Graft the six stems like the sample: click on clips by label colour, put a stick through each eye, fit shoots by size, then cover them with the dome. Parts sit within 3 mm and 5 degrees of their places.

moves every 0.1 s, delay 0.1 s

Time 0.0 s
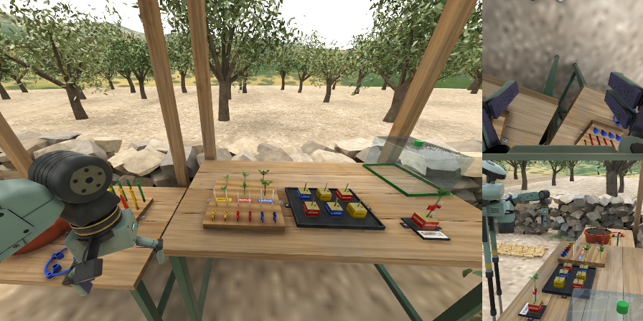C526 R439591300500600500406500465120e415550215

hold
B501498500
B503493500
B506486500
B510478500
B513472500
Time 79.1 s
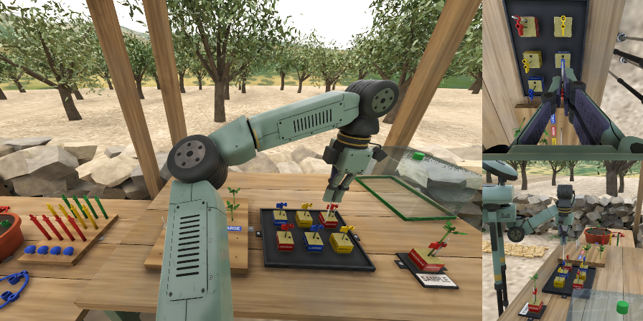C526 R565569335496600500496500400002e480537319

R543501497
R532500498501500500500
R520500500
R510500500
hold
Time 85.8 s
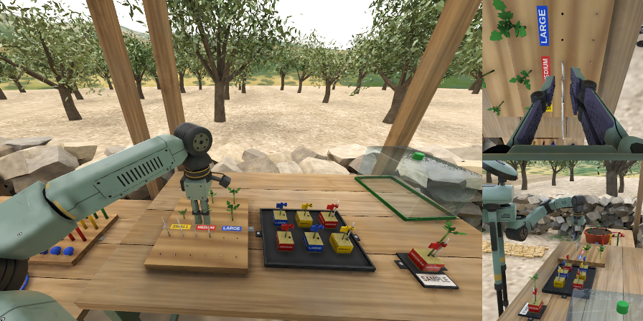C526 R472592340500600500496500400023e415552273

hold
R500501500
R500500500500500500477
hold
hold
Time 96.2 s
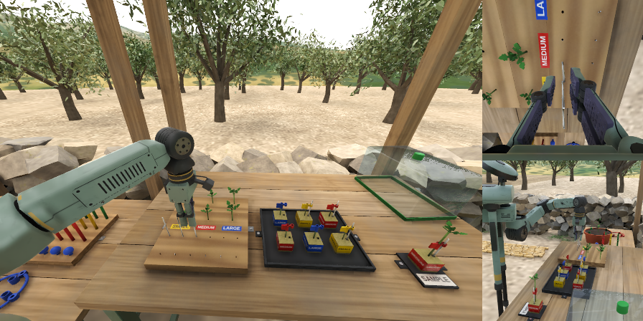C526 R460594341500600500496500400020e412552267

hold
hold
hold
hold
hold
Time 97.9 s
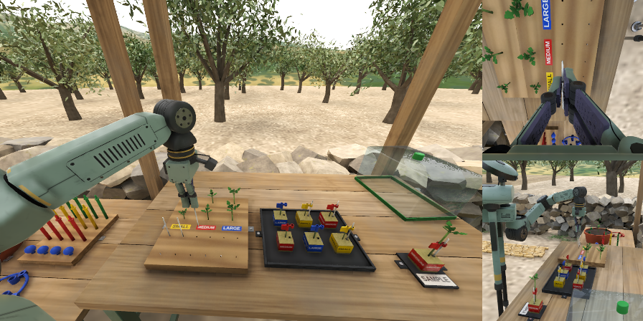C526 R465576340500600500496500400002e417543269

R549488498
R552494497500500500500e517494529
R552498497e518497531
R552500498500500500500e521499534
R552500497e524500535
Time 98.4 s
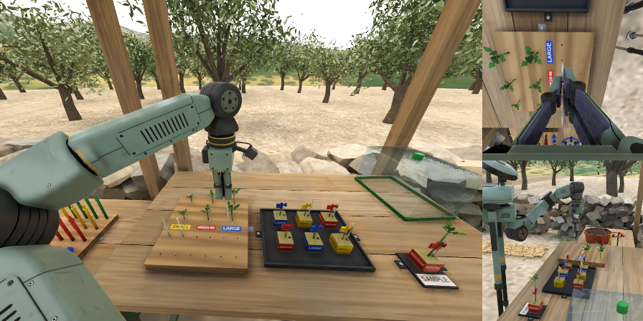C526 R491570339498600500496500400002e428536282

R552499497500500500500e527498533
R551499497e530501534
R552500497501500500500e533500532
R551500498e536501531
R551499498500500500500e539503531
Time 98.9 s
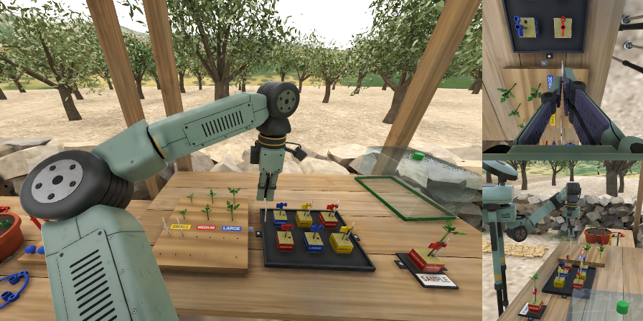C526 R520569337497600500496500400002e443535301

R551500497500500500500e541498525
R552500497e544501525
R551499497e545505524
R547500498500500500500e543502518
R537500498
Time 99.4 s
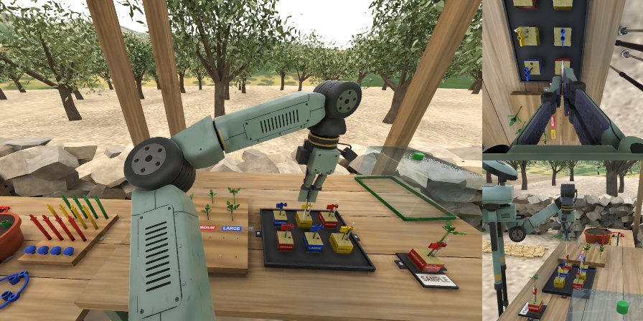C526 R548569336496600500496500400002e467536316

R526500498
R515500499
hold
hold
hold
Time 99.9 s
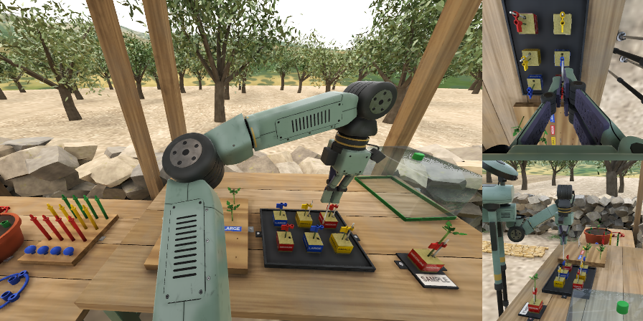C526 R560569335496600500496500400002e478535318

R500500500
hold
hold
R500502500
R500505500501501499500
R500507500
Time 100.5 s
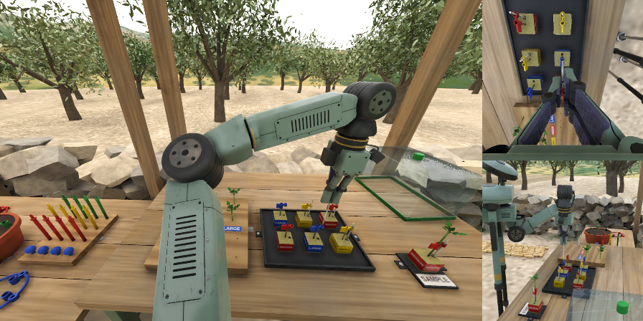C526 R560570335496600500496500400002e478536318

R500508500
R500513500
R500520501
R500526501
R499530500
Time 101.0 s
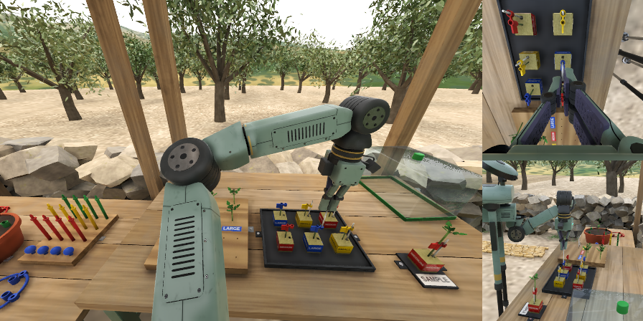C526 R560577335497600501495501400002e476538320

R500531499
R500530500
R500523500
R500515500
R500507500
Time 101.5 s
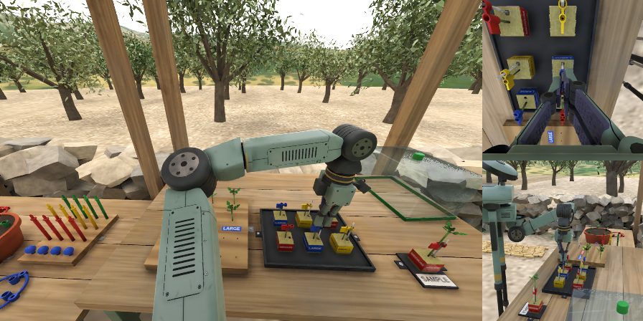C526 R560592335497600501495501400002e474545322

R500502500
hold
hold
R500500500500500500517
hold
hold
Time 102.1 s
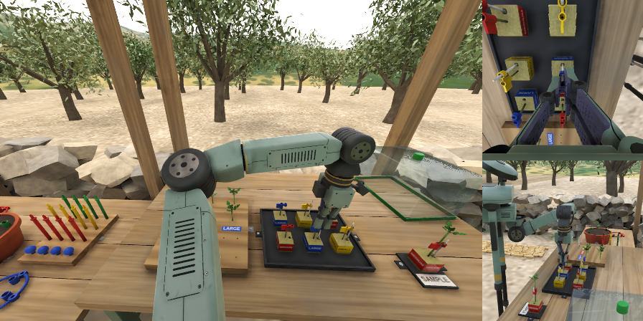C526 R560593335497600501495501400008e474545323

hold
hold
hold
hold
hold
R500495500
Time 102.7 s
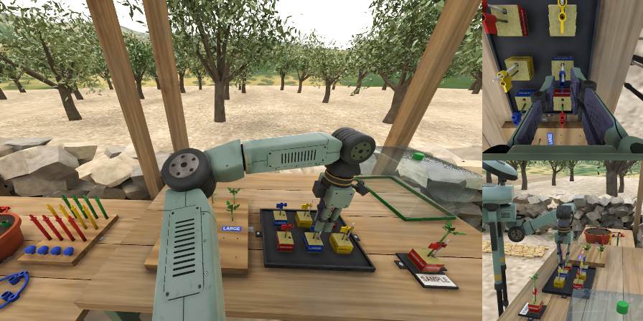C526 R560593335497600501495501400023e474545323

R500486500
R494477500
R484472501
R472476502
R459487502499500500500
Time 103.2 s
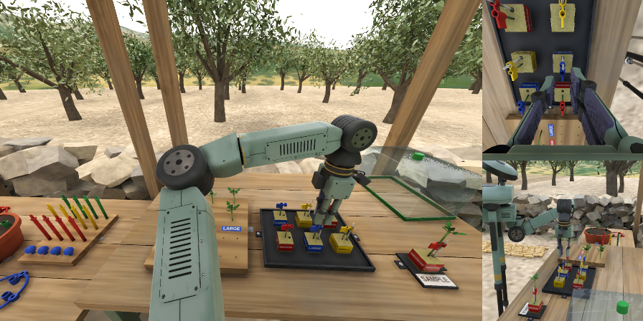C526 R557584335497600501495501400023e472542320

R451498503
R448503503
R449503502500500500500
R449503502
R448503503
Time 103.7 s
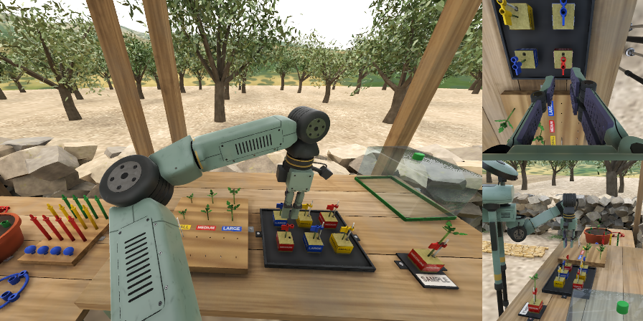C526 R532582337498600501495501400023e450545312

R450503503499500500500
R449503503e465504468
R449503503e466501464
R450502502500500500500e471505467
R449503503e473501463
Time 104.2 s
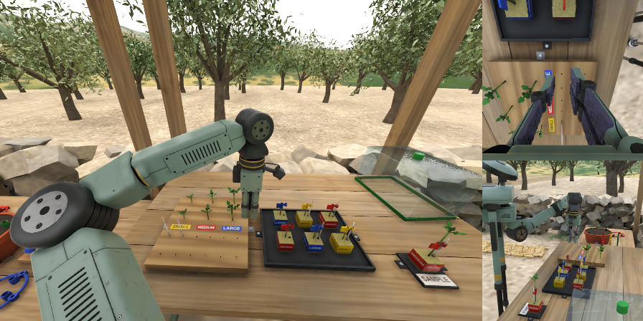C526 R504583338499600500495500400023e429550297

R449503503e477500464
R449503502e480498463
R449503503500499500500e483498464
R448503503e485503469
R450503503500500500500e487507474
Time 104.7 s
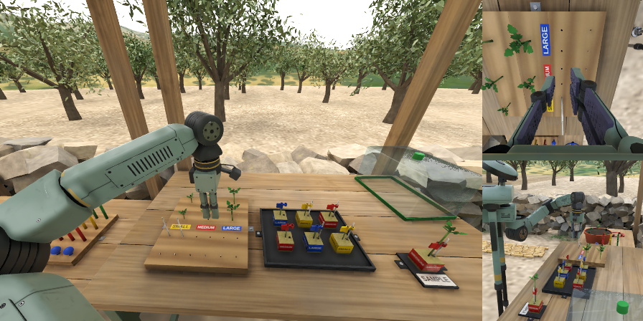C526 R476585340499600500496500400023e417550277

R450503503e491498472
R457502502e495494476
R468501501
R481502501500500500500
hold
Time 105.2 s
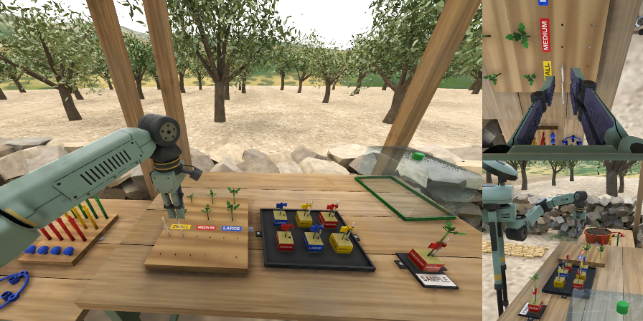C526 R452586341500600500496500400023e412551264

R499500500
hold
hold
hold
R499505500
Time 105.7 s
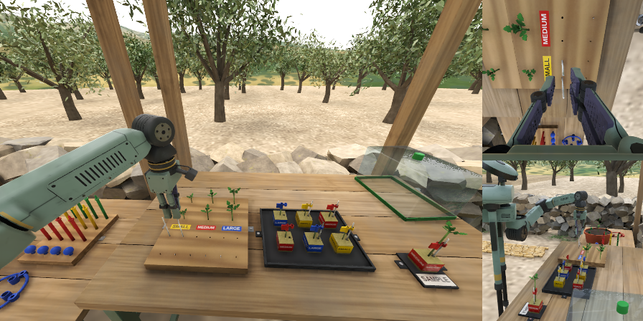C526 R450586341500600500496500400023e412552263

R497511500
R497516501
R498516501
R499513500
R500508499
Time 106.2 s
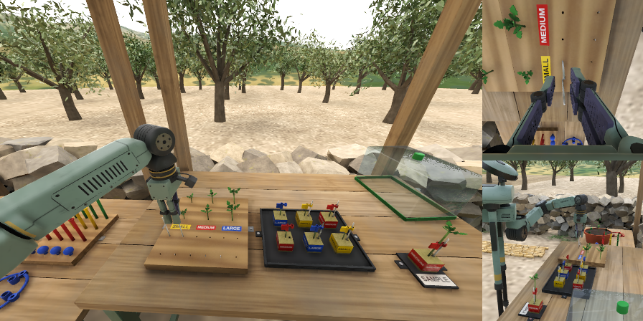C526 R449593341500600500496500400023e410555263

R501504500
hold
R500500500
R500500500500500500477
R500500500
hold
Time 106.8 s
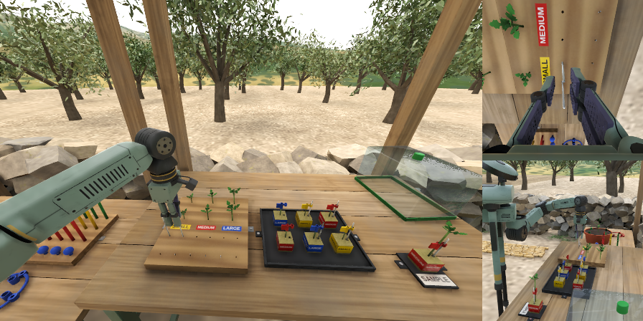C526 R449595341500600500496500400022e410556263

hold
hold
hold
hold
hold
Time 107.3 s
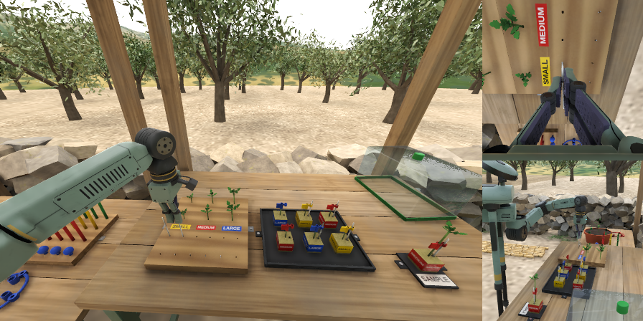C526 R449595341500600500496500400002e410556263

hold
hold
R500499500
R500492500
R500482500
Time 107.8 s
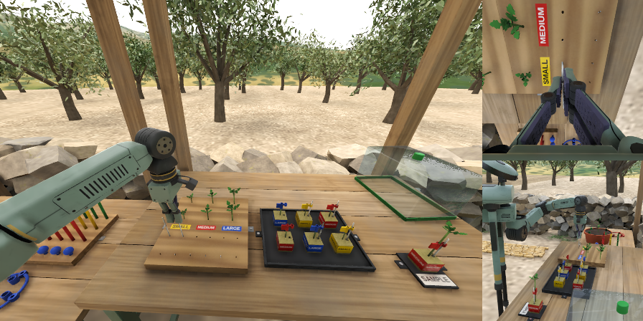C526 R449594341500600500496500400002e410556263

R502470500
R506461501500500501500
R517459504
R530463507
R541474509500500501500
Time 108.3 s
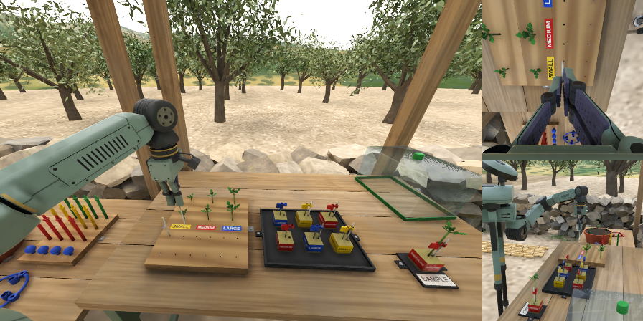C526 R454576342499600500496500400002e414547266

R548484510
R551492510
R551497511500500500500
R552500511
R551500511500500500500e523498535
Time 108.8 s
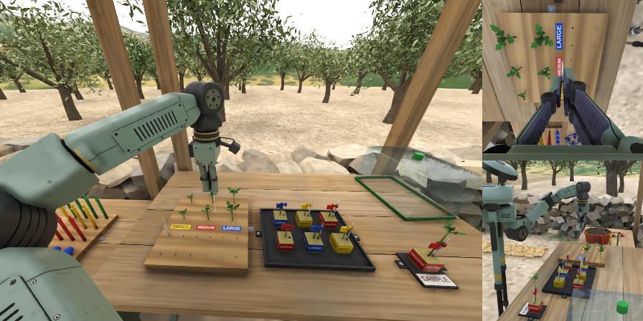C526 R480569348498600500496500400002e426537281

R552500511e526501537
R551500511501500501500e530496532
R551499511e532500533
R553499511e534505536
R552500511500500500500e537502531
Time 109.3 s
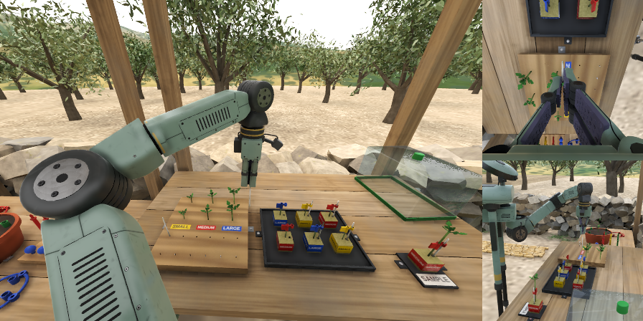C526 R509569354496600500496500400002e441536299

R551500511
R548499510
R543499509501500500500
R533500507
R522500505
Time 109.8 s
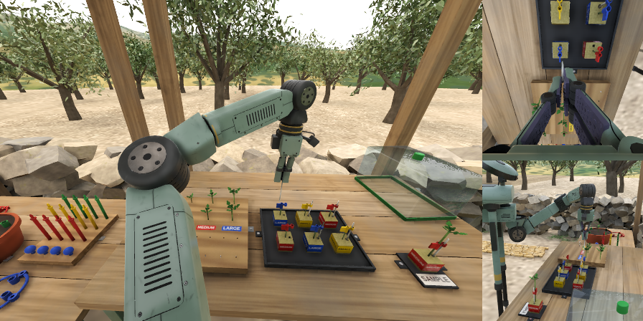C526 R535569359495600500496499400002e463535313

R510500502
hold
hold
hold
R499502500500500499500
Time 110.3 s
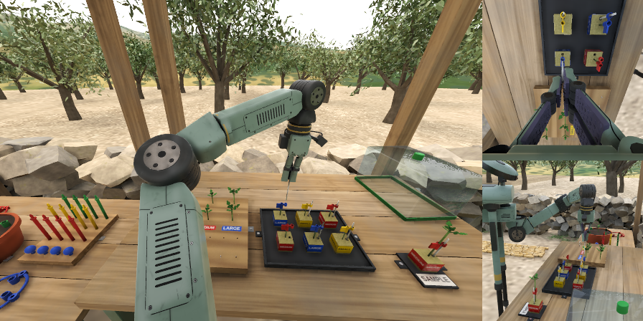C526 R539569360496600500496500400002e468535315

R499505500
R499506500499500499500
R500508500
R500514500
R500520500
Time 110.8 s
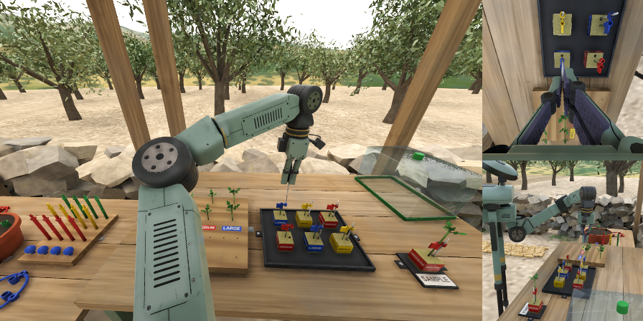C526 R539572360497600499496499400002e466536315

R500526501
R500530501
R500531500
R499530499
R500523499
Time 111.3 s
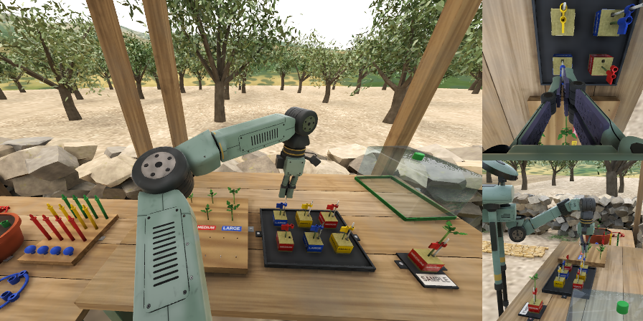C526 R539587360497600499496499400002e463542318

R500516500
R500507500
hold
hold
R500500500500501500517
hold
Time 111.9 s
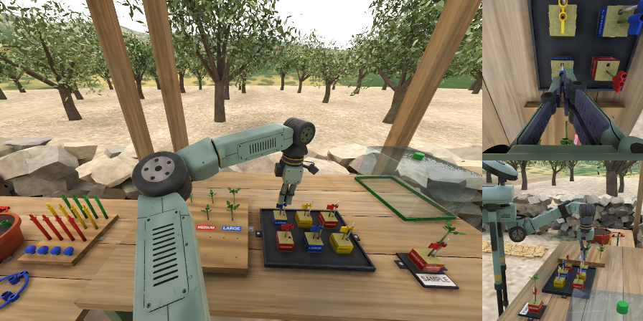C526 R539593360497600500496499400002e461545318

hold
hold
hold
hold
hold
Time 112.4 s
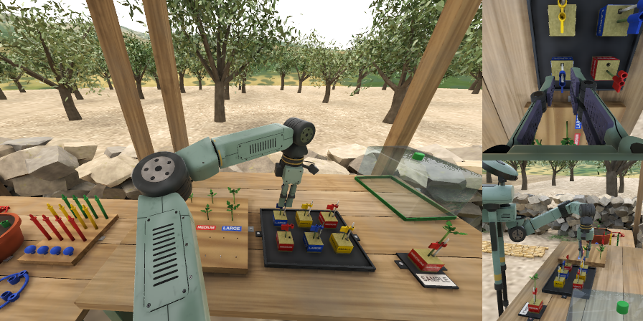C526 R539593360497600500495499400023e461545319

hold
R500494500
R500485500
R494476499
R483471497
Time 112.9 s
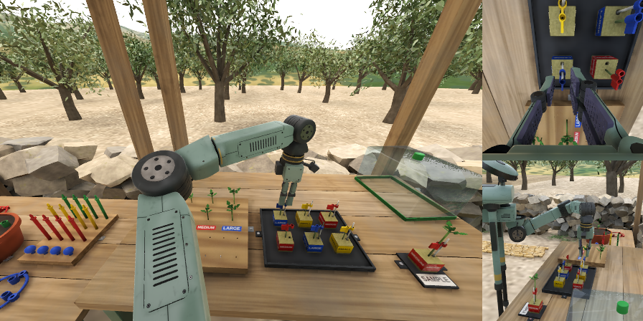C526 R539590360497600499495499400023e462544318

R470477495
R458489492500500499500
R450499491
R448503491
R448503491
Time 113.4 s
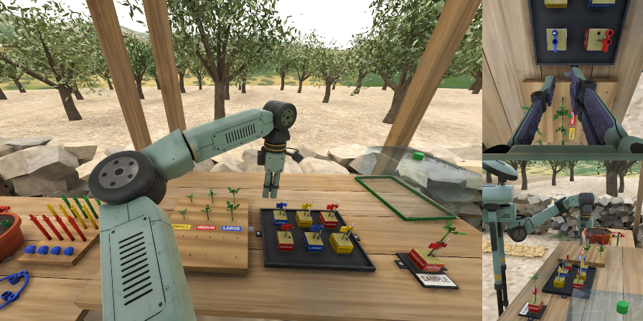C526 R521581357498600500495500400023e448542309

R448503490500500500500
R449504490
R449504491
R449503491499500500500
R449503491
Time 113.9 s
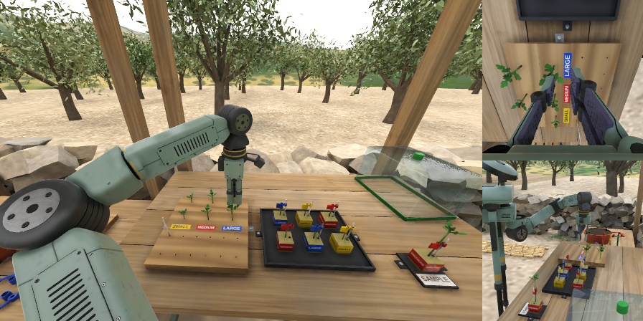C526 R493583352499600501495501400023e428547294

R449504491
R450504491500500500500e479508468
R449503491e483497462
R448503490e486497462
R449503490e488504470
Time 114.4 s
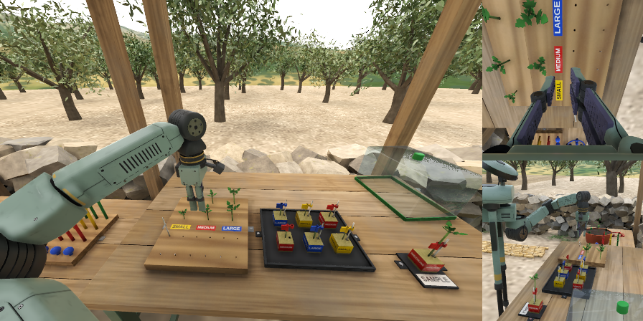C526 R464585347500600500495500400023e416551275

R450503491500500500500e489507473
R457503492e494497474
R468502494e498492479
R480501497e499496488
Re500499496
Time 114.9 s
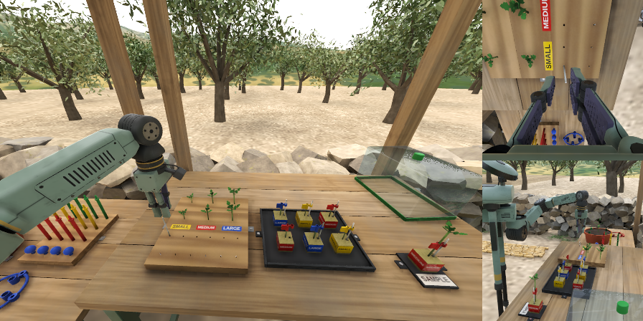C526 R440586342500600500495500400023e411551260

hold
R501499500
hold
R500500500
hold
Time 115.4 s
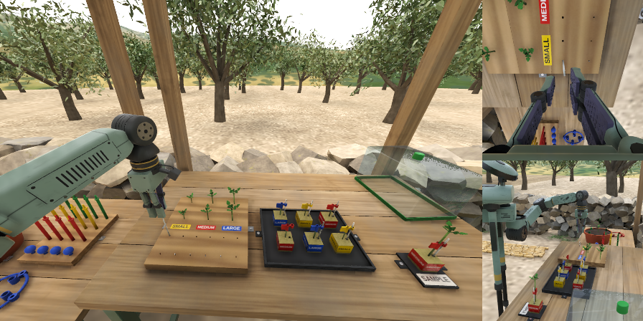C526 R438586342500600500495500400023e411551259

R499503500
R497508500
R496513500500499499500
R498516500
R500516500
R500511500
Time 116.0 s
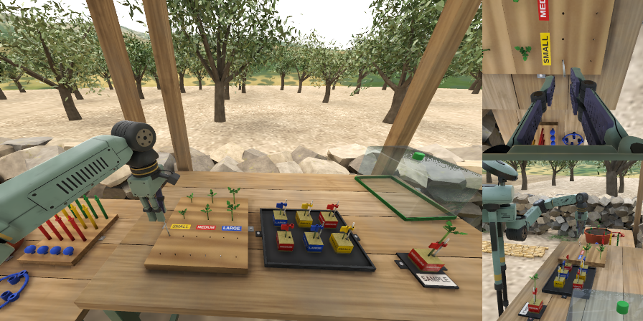C526 R437591342500600500496500400023e410553259

R499506500
hold
hold
R501500500500500500477
hold
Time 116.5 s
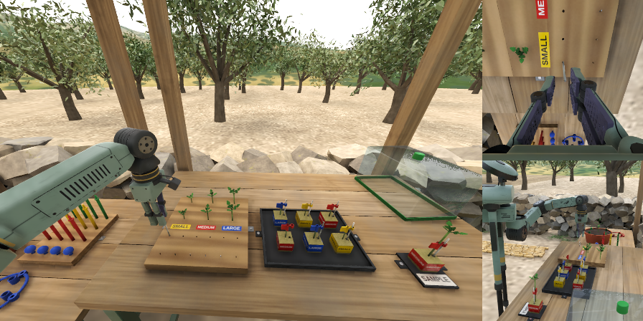C526 R437595342500600500496500400023e409555258

hold
hold
hold
hold
hold
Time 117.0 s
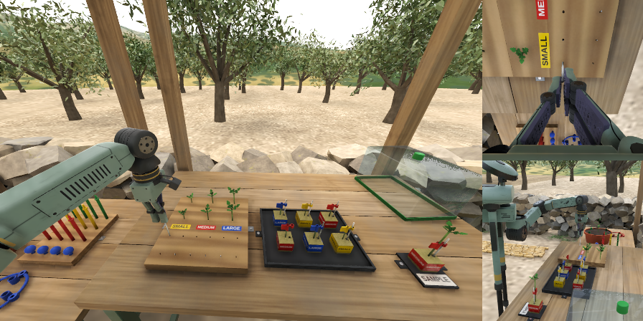C526 R437595342500600500496500400003e409555258

hold
hold
hold
R500499500
R500492500
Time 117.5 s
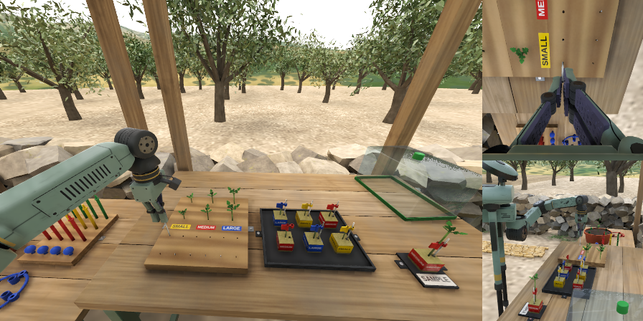C526 R437595342500600500496500400002e409555258

R500483500
R501471500
R505463499
R517462499499500501500
R531465499
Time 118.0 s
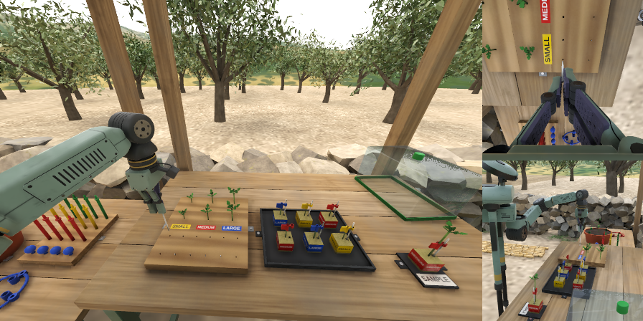C526 R438583342500600501496501400002e412550259

R542475498
R548485497
R550493497500500501500
R551497498e513484514
R551498498e511493521
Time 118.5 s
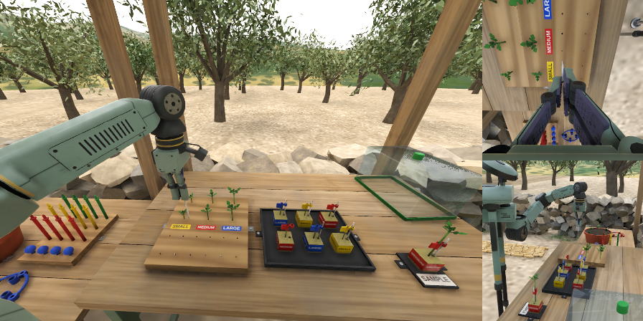C526 R460571340498600500496500400002e419539267

R552498497e511500528
R552499498500501500500e515496527
R550499498e517496529
R552499497500500500500e519500534
R551499497e521504537
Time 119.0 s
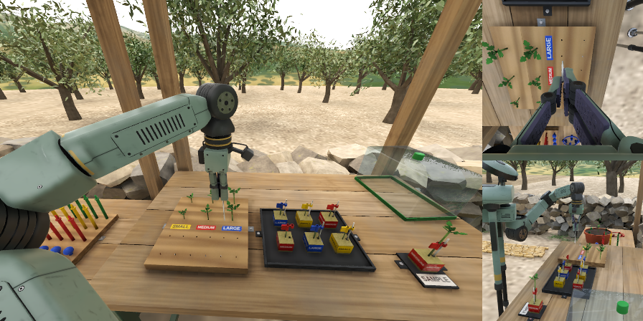C526 R488570339497600500495500400002e427536281

R552499497500500500500e526503537
R552498498e530497533
R551498498e532500534
R551498497501500500500e534500531
R548499498e535497525
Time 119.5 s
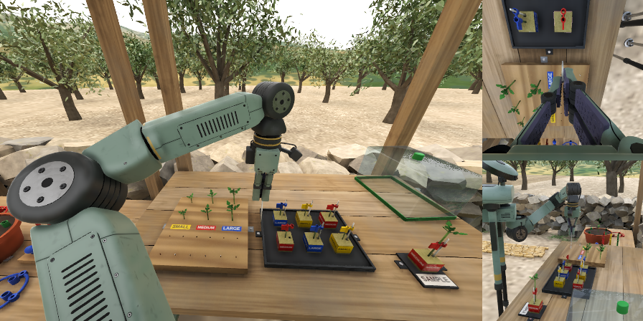C526 R517569337496600500496499400002e442536300

R543499498500500500500e534503526
R533499498500500500500e527505521
R521500499e518502512
R509500500
hold
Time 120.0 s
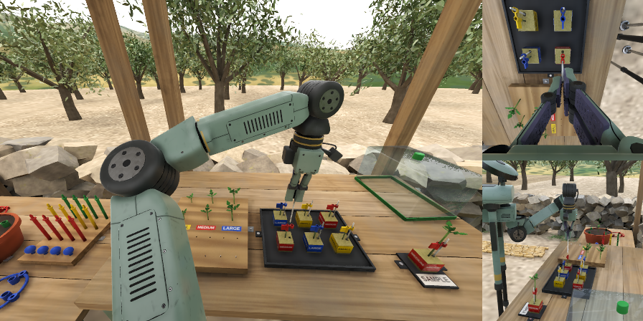C526 R537569336495600500496500400002e458536311

R500500500
hold
hold
R500503500500500499500
R500506499
R500507499500500499500
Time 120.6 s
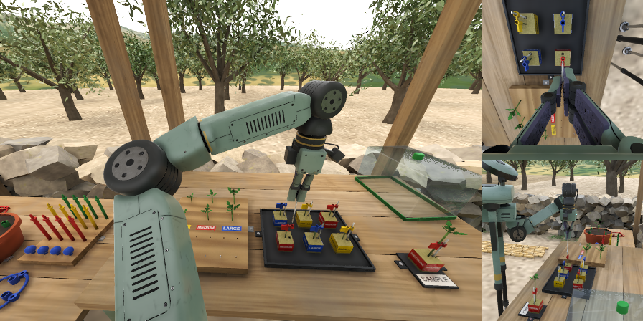C526 R538569336496600500496500400002e458537312

R500507500
R500513500
R500520500
R500526500
R500530500
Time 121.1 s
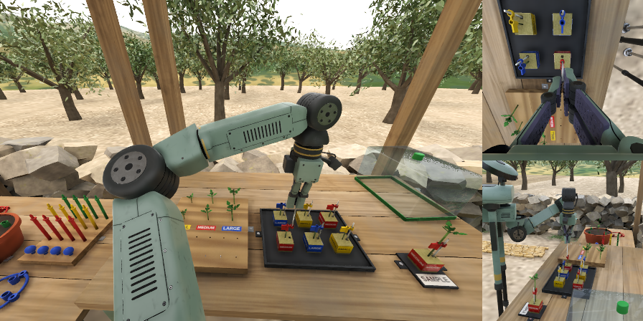C526 R538576336497600500496500400002e456539313

R499532500
R500530500
R500522500
R500515500
R500507500
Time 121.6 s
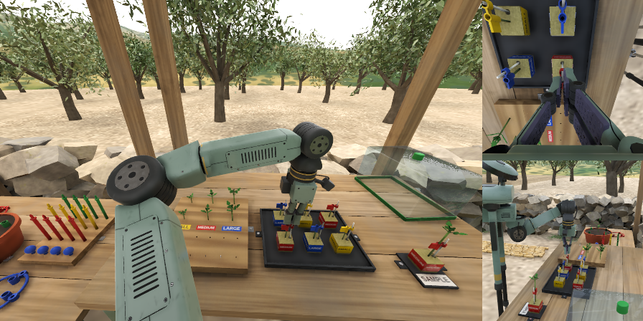C526 R538591336497600500496500400002e453546315

hold
hold
R500500500500500500517
hold
hold
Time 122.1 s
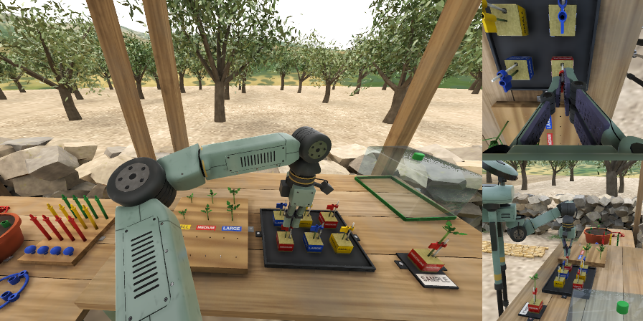C526 R538593336497600500496500400007e453547315

hold
hold
hold
hold
hold
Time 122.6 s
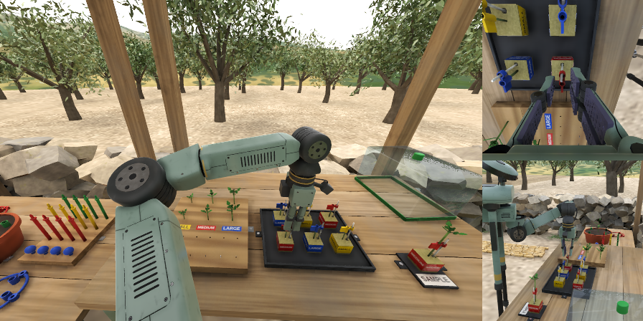C526 R538593336497600500496500400023e453547315

R500498500500500500534
R500490500
R499481501
R490474503
R479473507500499500500
